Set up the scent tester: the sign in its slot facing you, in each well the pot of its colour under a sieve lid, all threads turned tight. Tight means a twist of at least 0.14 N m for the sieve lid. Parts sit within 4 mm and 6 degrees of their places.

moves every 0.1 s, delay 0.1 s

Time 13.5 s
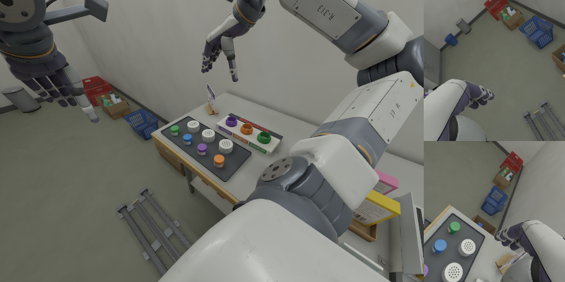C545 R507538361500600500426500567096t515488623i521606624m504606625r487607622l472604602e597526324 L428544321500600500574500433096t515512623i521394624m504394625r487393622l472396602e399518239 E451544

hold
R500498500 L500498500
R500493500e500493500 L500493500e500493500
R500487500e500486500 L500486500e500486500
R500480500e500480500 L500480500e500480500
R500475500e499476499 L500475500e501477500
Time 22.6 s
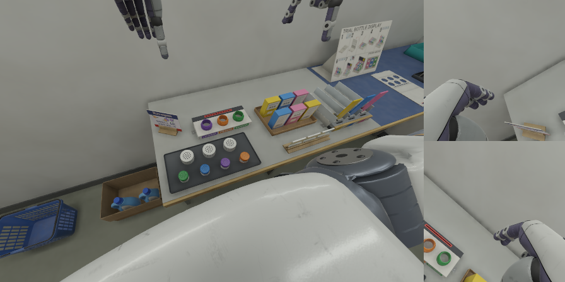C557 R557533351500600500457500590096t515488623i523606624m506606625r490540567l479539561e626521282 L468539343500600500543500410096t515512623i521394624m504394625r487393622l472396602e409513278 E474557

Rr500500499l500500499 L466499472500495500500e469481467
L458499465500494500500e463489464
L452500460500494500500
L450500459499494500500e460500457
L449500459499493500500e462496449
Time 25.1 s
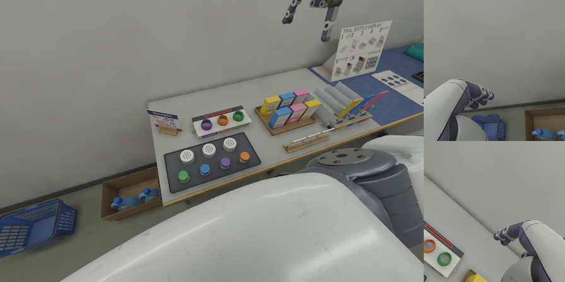C557 R558534352497600499459500591096t515488623i523606624m506606625r490540566l479539560e626523283 L392539282500600500573500431096t515512623i521394624m504394625r487393622l472396602e366527205 E474557

R504514511495505507500e503518510
R503518513493507509500e503524514
R500522516492508511500e502528516
R497527518490508511500e500530518
R493531520489508512500e497535523
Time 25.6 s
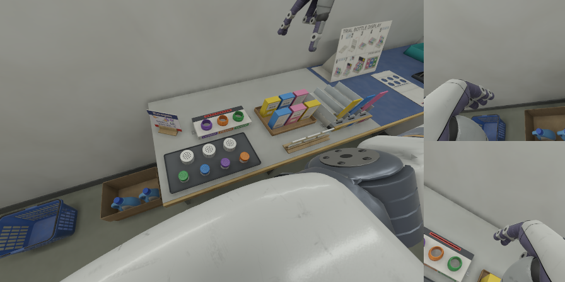C557 R557546359478596486471507595096t515488623i523606624m506606625r490540566l479539560e627535290 L392539282500600500573500431096t515512623i521394624m504394625r487393622l472396602e365527204 E474557

R487535521487509512500e493535527
R479538521486508511500
R471541521484508510500e484537534
R462542519484507508500e478535537
R453541517484506506500e472530539
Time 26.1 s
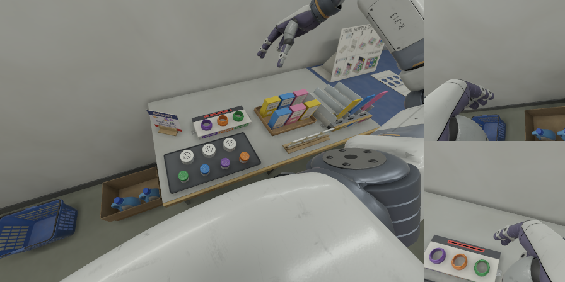C557 R542566369457584466481529594096t515488623i523606624m506606625r490540566l479539560e620554306 L392540282500600500573500431096t515512623i521394624m504394625r487393622l472396602e365527204 E474557

R444540514484505504500e465528541
R435538510484504502500e459525542
R430536504486503498500e454517541
R427533499489502495500e450510539
R424529494491502492500e444504538
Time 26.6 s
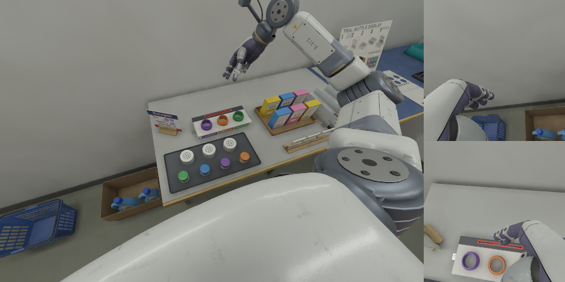C557 R508584372456573448487552585096t515488623i523606624m506606625r490540566l479539560e599564327 L392539282500600500573500431096t515512623i521394624m504394625r487393622l472396602e365527204 E474557

R426525490494502490500e442497534
R428522487497501488500e439491530
R433519485500501487500e438486525
R438517484504502486500e438480520
R444514484508503485500e441477514
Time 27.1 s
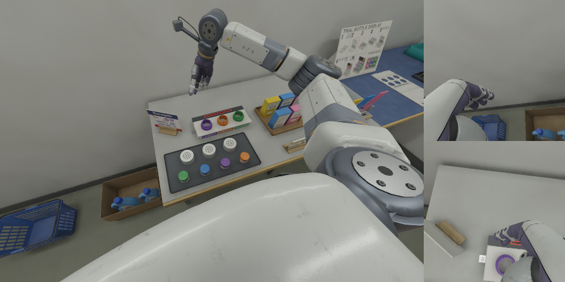C557 R473594365472581448502554584096t515488623i523606624m506606625r490540566l479539560e568559342 L392539282500600500573500431096t515512623i521394624m504394625r487393622l472396602e366527204 E474557

R451510486511503486500e443473509
R458507488512503487500e447472504 Le500499498
R463505492514504488500e448472500
R469502495516504489500e454472496 Le500501500
R474499497517503491500e459472493
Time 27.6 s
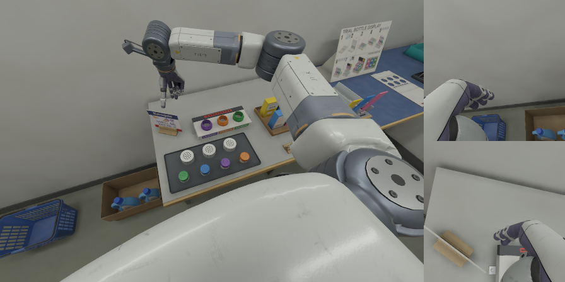C557 R455599362488594468516534593096t515488623i523606624m506606625r490540566l479539560e540545344 L392540282500600500573500431096t515512623i521394624m504394625r487393622l472396602e365527204 E474557

R479498499516503492500e464476491
R482495501515503494500e469479491
R486495502513503495500e474483491
R489494502512502496500e478484491
R492495503510502497500e483487492
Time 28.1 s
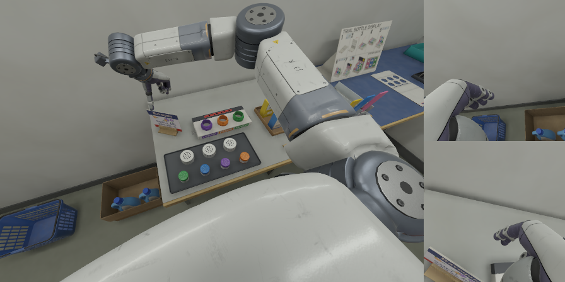C557 R447596364498600493523507597096t515488623i523606624m506606625r490540566l479539560e525534340 L392539282500600500573500431096t515512623i521394624m504394625r487393622l472396602e366527204 E474557

R494496502507501498500e489491494
R497497501504500499500
R499499501
hold
R500500500
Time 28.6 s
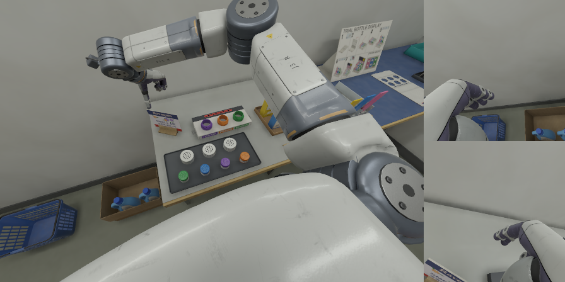C557 R445595365500600500524500597096t515488623i523606624m506606625r490540566l479539560e522532338 L392539282500600500573500431096t515512623i521394624m504394625r487393622l472396602e366527204 E474557

hold
hold
R500508500t500510501i500486501m500489500
R500517500500501500500t500512501i500485501m500488500
R500526500t500513501i501487500m500488500
R500528500t500512500i501489500m500488500
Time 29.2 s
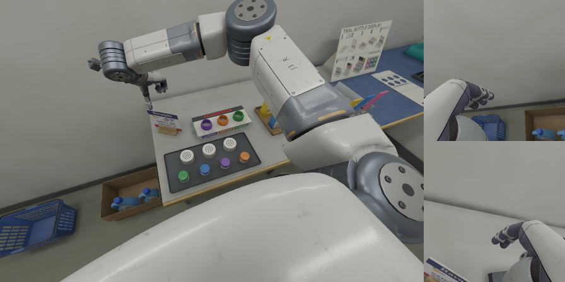C557 R445599364500600500525500597081t515498624i523592625m506596625r490540566l479539560e521535339 L392539282500600500573500431096t515512623i521394624m504394625r487393622l472396602e365527204 E474557

R500524500t500513500i500488500m500488500
R500518499t500512500i500488500m500488500
R500510500t500511500i500488500m500488500
Rt500510500i500489500m501488500
Rt500510500i500495500m501489500
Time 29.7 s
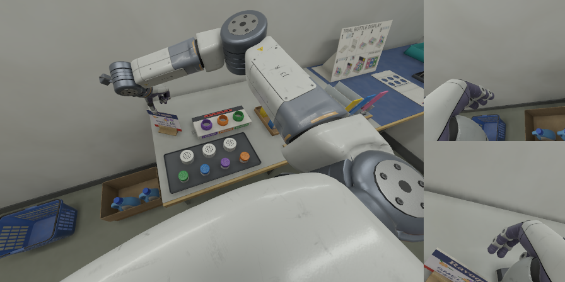C557 R445609364500600500525500597042t515517624i524572626m506576625r490540566l479539560e520539339 L392539282500600500573500431096t515512623i521394624m504394625r487393622l472396602e366527204 E474557

Rt500508500i500496500m500495500
Rt500503500m500496500
Rt500499500i500499500m500499500
R499503499t501508498i499495499m500494498r500500499l500500499
R498510499t500505499i500497499m500498499r500500499
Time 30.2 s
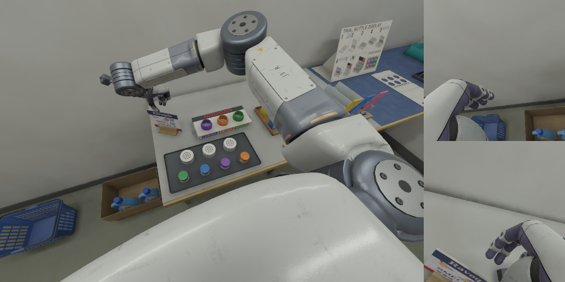C557 R445608364500600500525500597031t515523624i524569625m507569625r490540566l479539560e520539339 L392539282500600500573500431096t515512623i521394624m504394625r487393622l472396602e366527204 E474557

R498516499t501511498i499494499m500495499r500500498l500500498
R498517500t499497501i500502501m500502501r500500501l500500501
R498517499
R499516499
R500515500
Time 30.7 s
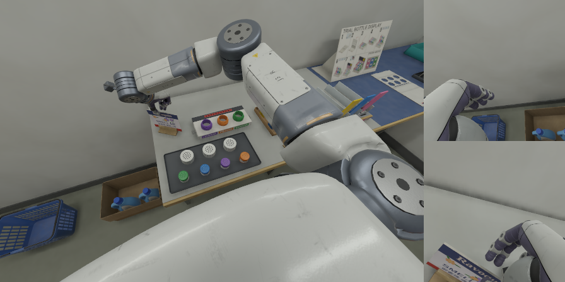C557 R444616364500600500525500597026t515526624i523567626m506567625r490540566l478539560e518544339 L392539282500600500573500431096t515512623i521394624m504394625r487393622l472396602e366527204 E474557

R500513500
R500510500
hold
hold
hold
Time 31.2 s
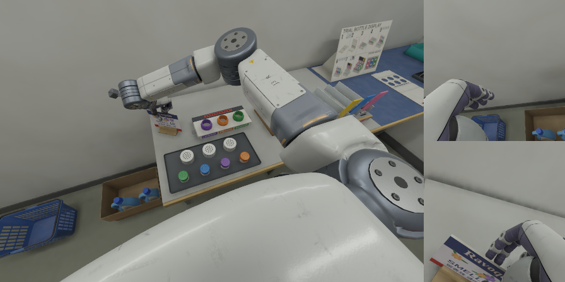C557 R444621364500600500525500597028t515525624i523568626m506568625r490540566l478539560e517546339 L392539282500600500573500431096t515512623i521394624m504394625r487393622l472396602e366527204 E474557

Rt500506500i500494500m500495500
hold
Ri500493500m500495500
Rt500505500i500493500m500495500
Rt500504500i500494500m500495500
Rt500504500i500493499m500495500
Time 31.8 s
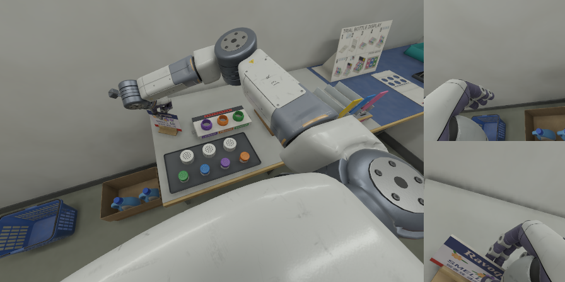C557 R444621364500600500525500597011t515533624i523558626m506560625r490540566l478539560e517546339 L392539282500600500573500431096t515512623i521394624m504394625r487393622l472396602e366527204 E474557

Rt500505500i500493499m500495500
Rt500505500m500495500
Rt500505500m500495500
Rt500501500i500499500m500497500
Rt501507498i499496499m500498499r500500499l501500499
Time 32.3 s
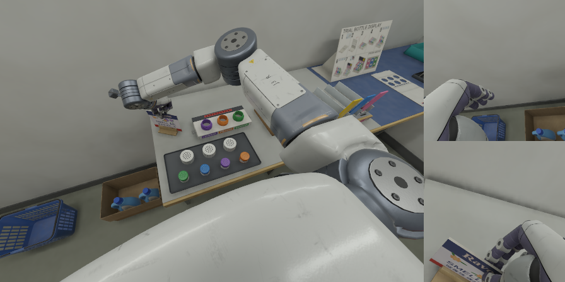C557 R444621364500600500525500597001t515537625i524553626m506553626r490540566l478539560e517546339 L392539282500600500573500431096t515512623i521394624m504394625r487393622l472396602e366527204 E474557

Rt501513495i498493497m499496497r500500497l501500497
R500499500t502518493i498491496m499494496
R500489500t502516493r500500497l501500497
R501476500t502516494i498490497m500492497r500500497l501500497
R505465502500499500500m500492496
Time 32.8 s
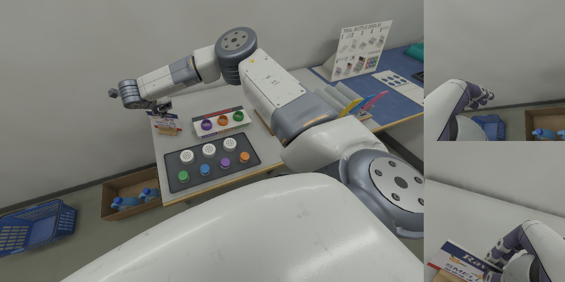C557 R444618364500600500525500597000t515539624i524551625m506553625r490540563l479539556e518544339 L392539282500600500573500431096t515512623i521394624m504394625r487393622l472396602e366527204 E474557

R512462504500497500500r500500497l500500498
R525470510500494499500t502517494r500500497l500500498
R536481514499491499500
R543491518499490499500i497492496r500501497l500501498
R544496517499489498500
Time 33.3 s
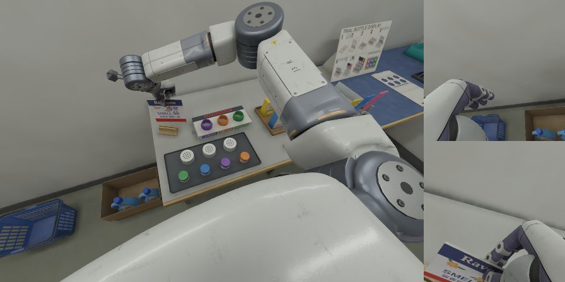C557 R456604368501600500515500599000t515539624i525550626m507553625r490540559l479539553e535535342 L392539282500600500573500431096t515512623i521394624m504394625r487393622l472396602e366527204 E474557

R545498517499489498500
R544499517499489499500
R544500517500489499500r499501499l500501499
R544500517500489498500
R544501517499489498500
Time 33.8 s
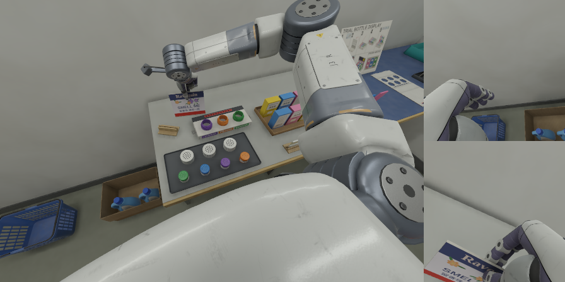C557 R479603377504600499496501600000t515539624i524551625m507553625r490541557l478541551e562534342 L392539282500600500573500431096t515512623i521394624m504394625r487393622l472396602e366527204 E474557

R543501517499489499500i497491496r500502499l500501500
R542501516500489499500
R541503515500490499500e540501487
R537506514500491499500e535502487
R533509513500492499500
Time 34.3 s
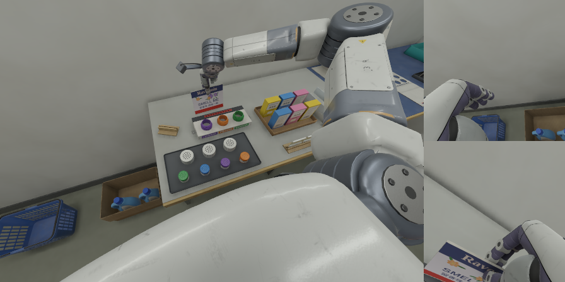C557 R501604385506600499477502597000t515539624i524551625m507553625r490543556l478542551e583535336 L392539282500600500573500431096t515512623i521394624m504394625r487393622l472396602e365527204 E474557

R524514510500494499500
R514516506500496499500t503517493
R506512503
hold
hold
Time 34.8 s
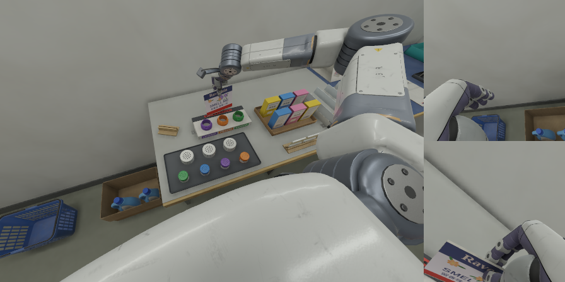C557 R510610388508600500469502595000t515539624i524551625m507553625r490543556l478542551e588539334 L392539282500600500573500431096t515512623i521394624m504394625r487393622l472396602e365527204 E474557

hold
hold
R500502499504503502500
R500504498507506503500
R500506497508507503500
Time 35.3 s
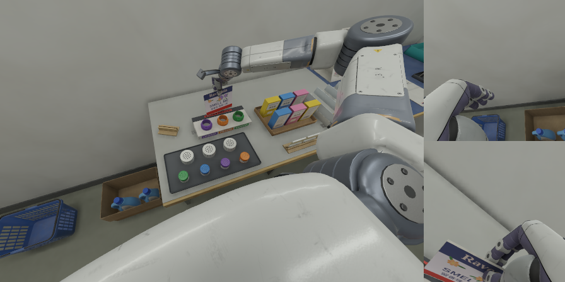C557 R510611388506600505473497596000t515539624i524551625m507553625r490543556l478542551e589540334 L392539282500600500573500431096t515512623i521394624m504394625r487393622l472396602e366527204 E474557

R500505498507506502500
hold
hold
hold
R500501499t504516494i497490496
R501503499
